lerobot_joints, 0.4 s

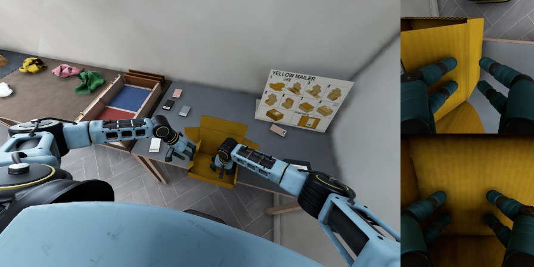R joints 46 11 -89 70 50 -70 -25, 399 -12 817, 0 0 -100, -1 100 0, 50, tips 18 -34 131, 19 32 131, -19 33 131, -19 -32 131. L joints 41 59 -76 110 73 -53 -45, 378 158 920, 3 -40 -91, 1 92 -40, 27, tips 19 22 131, 19 -21 131, -19 -21 131, -19 22 131. Torso joints 862. Base. Camera 116 21 1549, 52 15 -84, 28 -96 0
{"right_j1.pos": 45.6, "right_j2.pos": 10.7, "right_j3.pos": -88.6, "right_j4.pos": 69.8, "right_j5.pos": 49.9, "right_j6.pos": -69.9, "right_j7.pos": -24.8, "right_grip.pos": 45, "right_thumb_x.pos": 18.2, "right_thumb_y.pos": -34.0, "right_thumb_z.pos": 131.2, "right_index_x.pos": 18.6, "right_index_y.pos": 32.2, "right_index_z.pos": 131.3, "right_middle_x.pos": -18.6, "right_middle_y.pos": 33.0, "right_middle_z.pos": 131.2, "right_ring_x.pos": -18.6, "right_ring_y.pos": -31.9, "right_ring_z.pos": 131.1, "left_j1.pos": 40.7, "left_j2.pos": 59.4, "left_j3.pos": -75.7, "left_j4.pos": 109.9, "left_j5.pos": 72.7, "left_j6.pos": -52.8, "left_j7.pos": -45.0, "left_grip.pos": 24, "left_thumb_x.pos": 18.7, "left_thumb_y.pos": 22.4, "left_thumb_z.pos": 130.9, "left_index_x.pos": 18.6, "left_index_y.pos": -20.6, "left_index_z.pos": 130.6, "left_middle_x.pos": -18.6, "left_middle_y.pos": -21.2, "left_middle_z.pos": 130.6, "left_ring_x.pos": -18.6, "left_ring_y.pos": 22.5, "left_ring_z.pos": 131.1, "t1.pos": 861.8, "forward.pos": 0.0, "left.pos": 0.0, "turn_left.pos": 0.0}

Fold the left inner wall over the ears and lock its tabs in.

{"right_j1.pos": 45.0, "right_j2.pos": 9.6, "right_j3.pos": -89.0, "right_j4.pos": 67.3, "right_j5.pos": 49.8, "right_j6.pos": -68.9, "right_j7.pos": -25.6, "right_grip.pos": 49, "right_thumb_x.pos": 18.3, "right_thumb_y.pos": -32.0, "right_thumb_z.pos": 131.1, "right_index_x.pos": 18.6, "right_index_y.pos": 39.0, "right_index_z.pos": 132.8, "right_middle_x.pos": -18.6, "right_middle_y.pos": 37.5, "right_middle_z.pos": 131.3, "right_ring_x.pos": -18.6, "right_ring_y.pos": -32.3, "right_ring_z.pos": 131.0, "left_j1.pos": 47.0, "left_j2.pos": 43.9, "left_j3.pos": -81.1, "left_j4.pos": 106.9, "left_j5.pos": 56.2, "left_j6.pos": -74.3, "left_j7.pos": -25.5, "left_grip.pos": 27, "left_thumb_x.pos": 18.7, "left_thumb_y.pos": 22.4, "left_thumb_z.pos": 130.9, "left_index_x.pos": 18.6, "left_index_y.pos": -23.6, "left_index_z.pos": 131.6, "left_middle_x.pos": -18.6, "left_middle_y.pos": -24.5, "left_middle_z.pos": 131.1, "left_ring_x.pos": -18.6, "left_ring_y.pos": 23.1, "left_ring_z.pos": 131.0, "t1.pos": 860.7, "forward.pos": 0.0, "left.pos": 0.0, "turn_left.pos": 0.0}
